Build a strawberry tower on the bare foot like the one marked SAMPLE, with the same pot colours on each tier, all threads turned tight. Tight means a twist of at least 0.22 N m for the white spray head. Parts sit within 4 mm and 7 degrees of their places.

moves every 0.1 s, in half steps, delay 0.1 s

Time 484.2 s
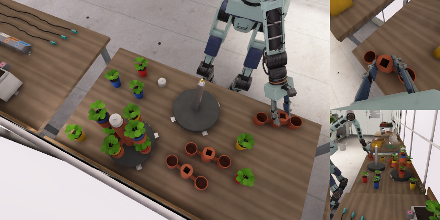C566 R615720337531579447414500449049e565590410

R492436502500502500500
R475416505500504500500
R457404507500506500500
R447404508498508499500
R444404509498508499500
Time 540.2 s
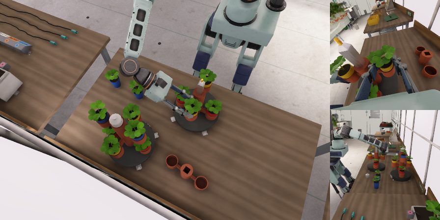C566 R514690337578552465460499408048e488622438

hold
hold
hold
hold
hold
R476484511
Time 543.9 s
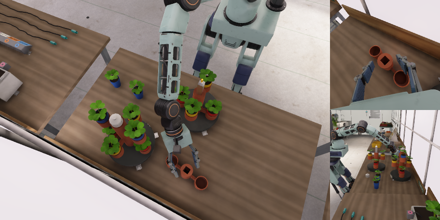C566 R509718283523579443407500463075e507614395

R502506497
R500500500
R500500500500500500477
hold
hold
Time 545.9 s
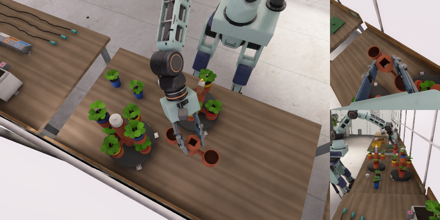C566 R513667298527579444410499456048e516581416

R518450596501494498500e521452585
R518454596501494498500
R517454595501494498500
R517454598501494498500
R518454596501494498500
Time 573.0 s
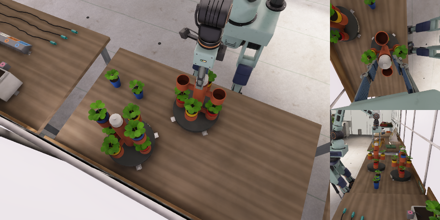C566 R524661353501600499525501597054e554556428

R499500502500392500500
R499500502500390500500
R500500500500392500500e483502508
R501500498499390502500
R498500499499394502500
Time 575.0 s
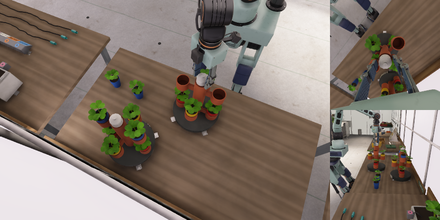C566 R524660353501600499562499422054e527566438

R500500500500398500500
R500502500500414500500e453536505
R500502500500442500500e459536504
R500500500500470500500
R500500500500490500500
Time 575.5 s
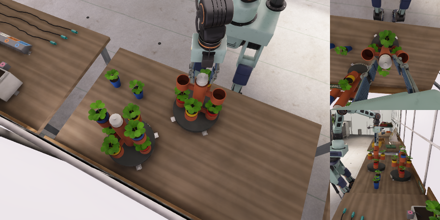C566 R524661353501600499599499490054e514575439

hold
hold
R500500500500500500482
hold
hold
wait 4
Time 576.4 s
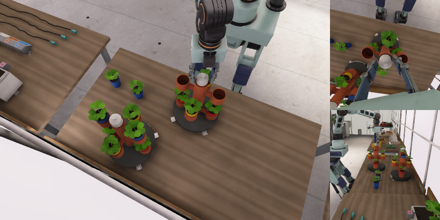C566 R524661353501600499600499499052e513576439

hold
R498500499500506500500
R498500499500526500500
R498500499500550500500
R498500499500578500500
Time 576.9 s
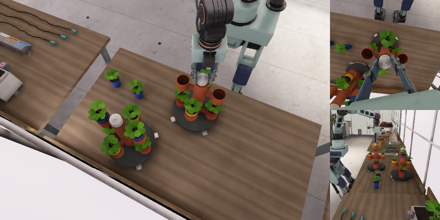C566 R524661353501600499600499491041e514575439

R498500499500598500500e543466497
R498500499500608500500
R498500499501610498500
R498500499501608498500
R498500499500608500500
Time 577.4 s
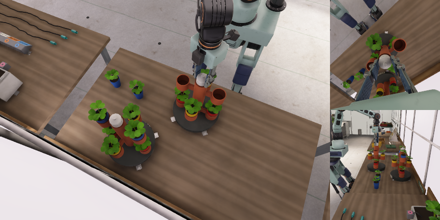C566 R524661353501600499555499417041e526567438

R500500500502610501500
R500500500502608501500
R500500500502608501500e538482486
R498500499503606499500
R498500499503610499500
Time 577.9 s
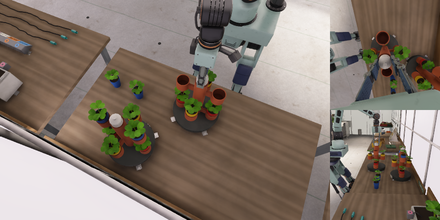C566 R524661353501600498459499409041e539560435

R500500500503608499500
R500500500501608498500
R500500500501610498500
R500500500501606498500
R498500499501606498500e511498495
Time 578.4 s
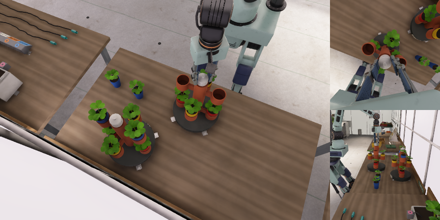C566 R524661353500600499401500489041e547557431

R500500500501610498500
R500500500499608497500
R500498500499608497500
R500498500501608498500
R500498500501610498500
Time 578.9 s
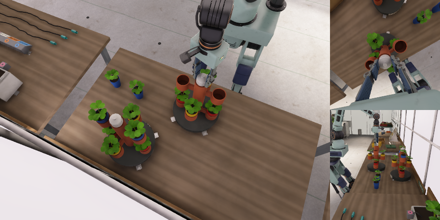C566 R524661353500600499429501571041e551556429

R500498500500608500500
R500498500500608500500
R500498500500608500500
R500498500500608500500e504500498
R500498500501608498500
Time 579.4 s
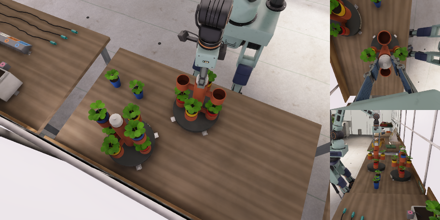C566 R524661353501600499533501594041e555556428

R500498500501608498500
R500498500501608498500
R500498500501610498500
R500498500501604498500
R500498500501584498500
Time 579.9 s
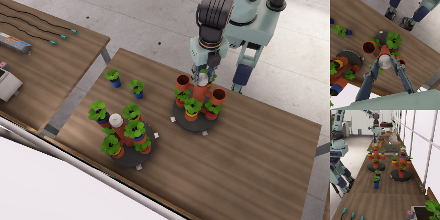C566 R524661353500600498598500521041e557555427

R500498500501560498500
R498498499501532498500
hold
hold
R500498500498500499513
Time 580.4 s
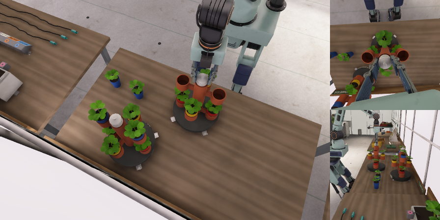C566 R524661353500600500597500474041e558555426

hold
hold
hold
R500500500500496500500
R500500500500474500500
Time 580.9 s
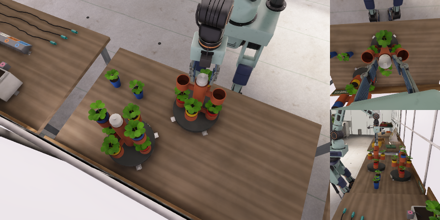C566 R524661353501600499597499474054e558555426

R500500500500448500500
R500500500500422500500
R500500500500402500500e487502506
R499500502500394500500
R499500502500392500500
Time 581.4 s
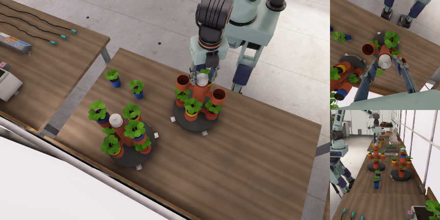C566 R524661353501600499596500529054e557555427

R500500500499390502500
R500502500499394502500
R500500500500392500500
R500500500500392500500
R500500500498394499500e486502507
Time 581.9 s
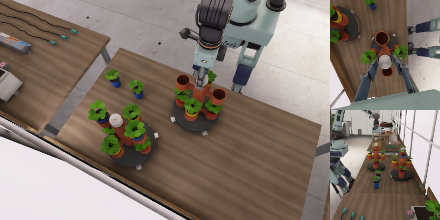C566 R524661353500600499535501594054e555556428

R500500500500394500500
R500500500499392502500
R501500498499394502500
R499500502500390500500e481504507
R500500500500392500500
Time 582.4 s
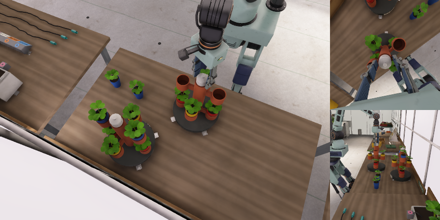C566 R524661353500600499440501580054e552556429

R500500500500392500500
R500500500500394500500
R498500499500394500500e475506510
R500500500500392500500
R500500500499392502500
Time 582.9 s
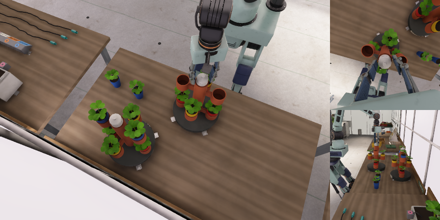C566 R524661353501600499402501480054e546558431

R500502500497390501500
R500500500500392500500e465512513
R500500500500392500500
R500500500500392500500
R499500502500392500500
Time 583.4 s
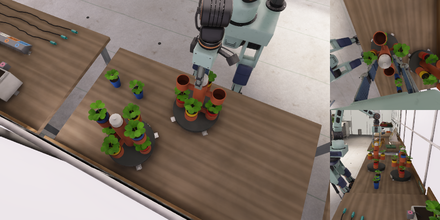C566 R524661353501600499464499407054e538560434

R500500500499394502500
R500500500499394502500e450526515
R500500500500390500500
R498500499500394500500
R500500500500394500500
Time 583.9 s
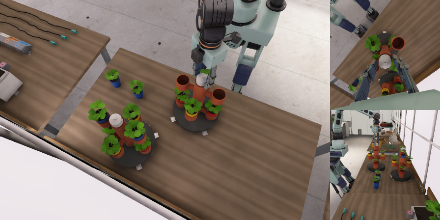C566 R524660353501600499561499421054e526567438

R502500501500396500500
R498502499500416500500
R498502499500442500500e463532502
R500500500500468500500
hold
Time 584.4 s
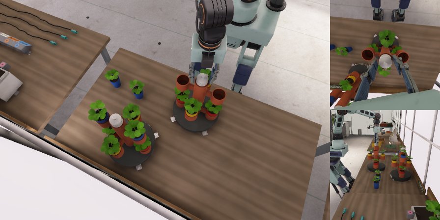C566 R524661353501600499600499492054e514576439

hold
hold
hold
R500500500500500500482
hold
hold
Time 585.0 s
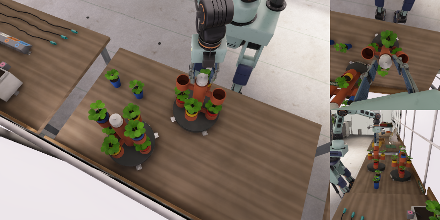C566 R524661353501600499600499496053e513577439

hold
hold
hold
R498500499500514500500
R498500499500538500500
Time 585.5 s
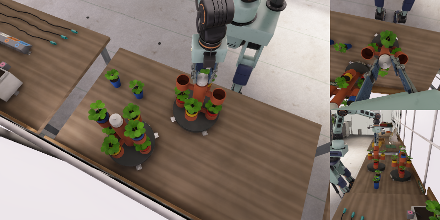C566 R524661353501600499600499495040e513577439

R498500499500566500500
R497500501500592500500e539468499
R497500501500606500500
R498500499500610500500
R498500499500610500500
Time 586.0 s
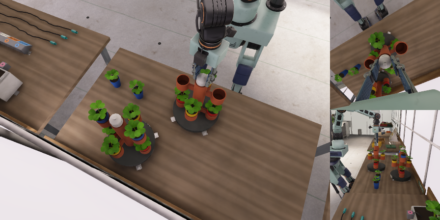C566 R524661353501600499570499429040e521570439

R498500499501610498500
R498500499501610498500
R500500500500608500500
R500500500502608501500e544480488
R500500500502608501500
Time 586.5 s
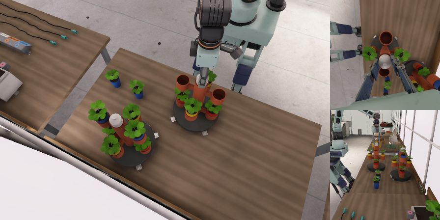C566 R524661353501600499475499403040e535561436

R500500500503608499500
R500500500503608499500
R500500500503608499500
R500500500501608498500e518494490
R498500499501610498500
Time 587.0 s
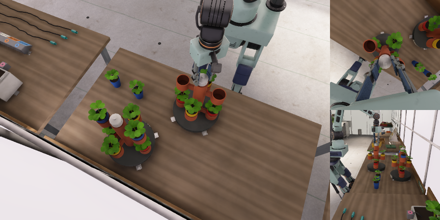C566 R524661353500600499408500461040e545558432

R498500499501610498500
R498500499501608498500
R500500500499608497500
R500500500499608497500
R500500500499606497500
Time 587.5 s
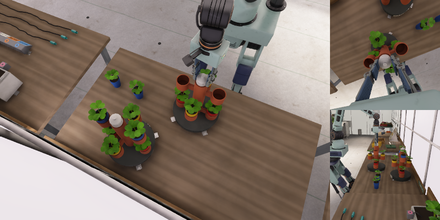C566 R524661353500600499425501566040e551556430

R498500499499610497500
R498500499500610500500e506500499
R500498500500610500500
R500498500500608500500
R500498500500608500500
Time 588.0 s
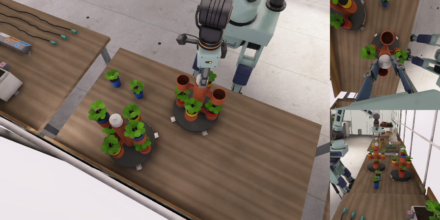C566 R524661353501600499518501598040e553556428

R500498500501608498500
R500498500501608498500
R500498500501608498500
R500498500503608499500
R500498500501610498500
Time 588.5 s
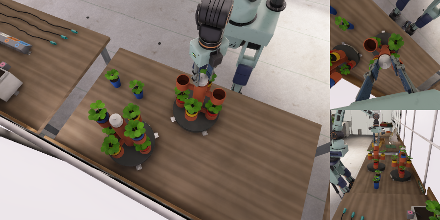C566 R524661353501600499593500537040e557555427

R500498500501596498500
R499498502500566500500
R500498500500540500500
hold
hold
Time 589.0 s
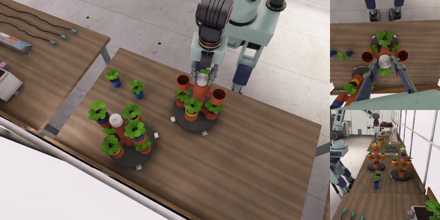C566 R524661353501600499597499476041e558555426

hold
R500500500500502500513
hold
hold
hold
R500500500500486500500
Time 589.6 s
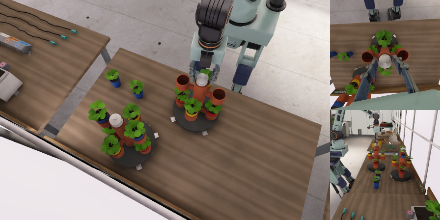C566 R524661353501600499597499475054e558555426

R500500500500462500500e491500503
R500500500500436500500
R499500502500416500500
R500500500500402500500
R500500500499400502500
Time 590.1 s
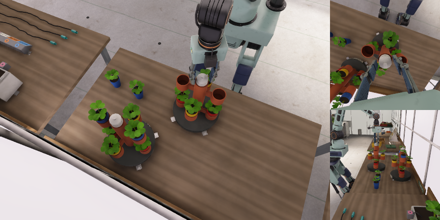C566 R524661353501600499598499519054e557555427

R500500500499398502500
R499500502500398500500
R500500500500410500500
R500500500500430500500e487502506
R500500500500456500500
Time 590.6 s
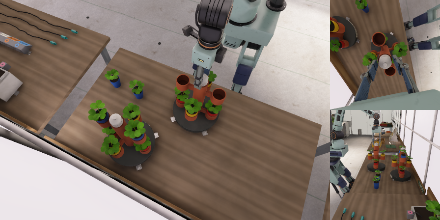C566 R524661353501600499551500586054e555556428

R498500499500482500500
hold
R502500501
hold
R497484501
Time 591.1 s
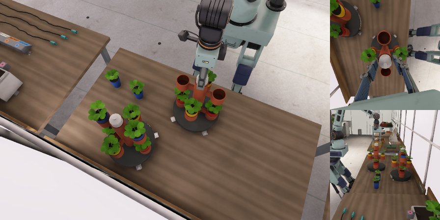C566 R524661353501600499525500597054e554556428

R496456499
R473454501501492506521
R434480502503480514500
R407512503504472519500
R401530502503470521500
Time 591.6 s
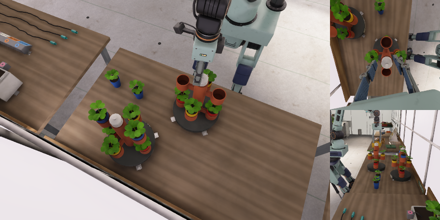C566 R517653353496600500518501598063e554555429

R405536502500470522500
R405540502499470523500
R404542504498470525500
R406542505496470524500
R406544508495470523500e471510505
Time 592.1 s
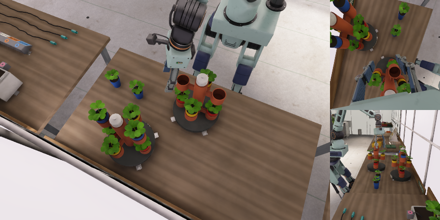C566 R491663354476597497490500600075e547558426

R409546514495470523500e470510509
R412546521492470523500
R416546529490470522500
R420548541490470522500
R425550552488470521500
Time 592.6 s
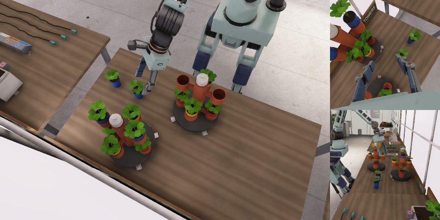C566 R466675359459590483463500593075e539561428

R435548558487470520500
R447548566488472518500
R454548573486470517500
R460542579485470519500
R461540585483472518500e441532516
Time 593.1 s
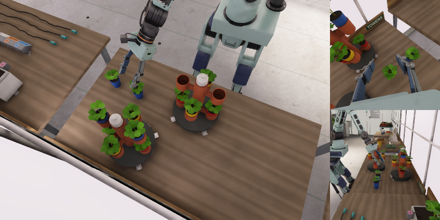C566 R449688376452578461438501579075e533565427

R465538582485472516500
R467540583483472515500
R468542585481470514500
R467544583480470513500
R464544580481472511500
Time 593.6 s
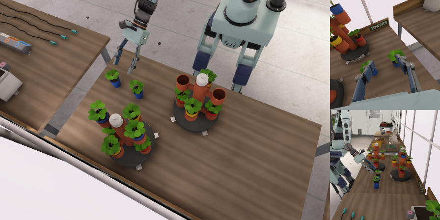C566 R441698397454565440421500561075e513578437

R467544565483476511500
R473540542486482507500
R480528520491488503500
R489512505
R497502501
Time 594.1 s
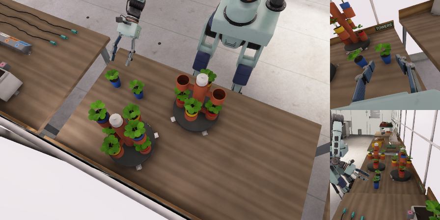C566 R433711414466550420408501540075e496599452

hold
hold
hold
R493512478
R483524457502500501500
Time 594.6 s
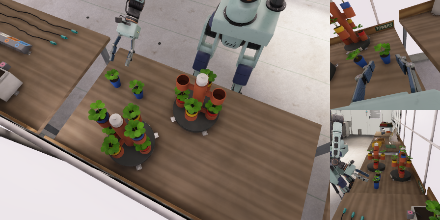C566 R432711414465550420408500540075e496599452

R476536439
R473538432500500500489
R476536441500502500500
R483526457
R491514477
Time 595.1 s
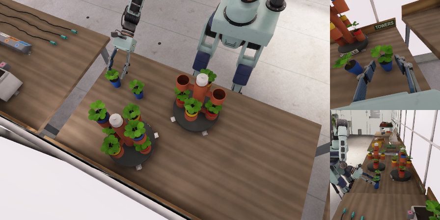C566 R426720400466550421408500540064e492607445

hold
hold
R500500500500500500482
hold
hold
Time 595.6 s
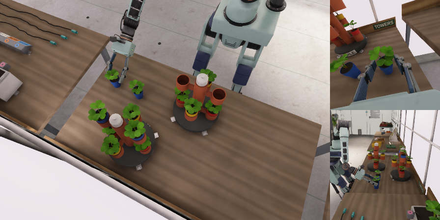C566 R425721397465550421409500540063e491609443

hold
R502496501
R502470501
R507440500503498499500
R532422499508490498500
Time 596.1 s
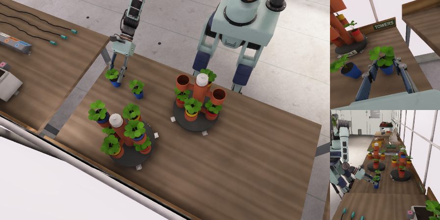C566 R425719397465550421409500540048e492607443

R559424501513480494500
R577428500516474494500
R584434500515474495500
R590438497514474497500
R592442498512474496500
